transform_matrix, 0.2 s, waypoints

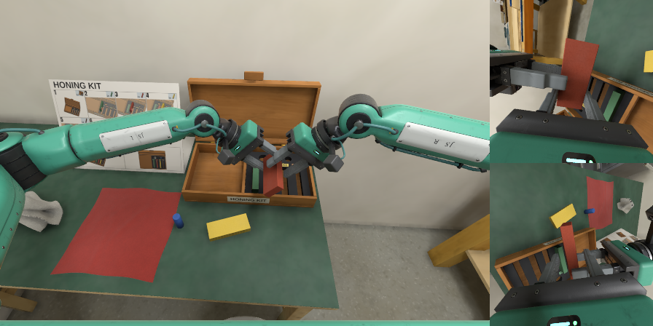R 500 -87 1003, 3 63 -77, 3 77 63, 49. L 533 -66 989, -5 -77 -64, 3 64 -77, 50. Base. Head 0 48. Camera 135 -1 1436, 66 0 -75, 0 -100 0
right matrix: -0.999 0.028 0.028 0.500 0.040 0.774 0.632 -0.087 -0.004 0.633 -0.774 1.003; gripper: 0.049
left matrix: -0.998 0.025 -0.049 0.533 0.054 0.637 -0.769 -0.066 0.011 -0.771 -0.637 0.989; gripper: 0.050
base: 0.000 0.000 0.000
head: 0.000 0.846

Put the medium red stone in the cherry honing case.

right matrix: -0.999 0.024 0.032 0.499 0.039 0.773 0.634 -0.081 -0.009 0.634 -0.773 0.997; gripper: 0.009
left matrix: -0.998 0.023 -0.050 0.532 0.054 0.635 -0.770 -0.067 0.014 -0.772 -0.636 0.990; gripper: 0.040
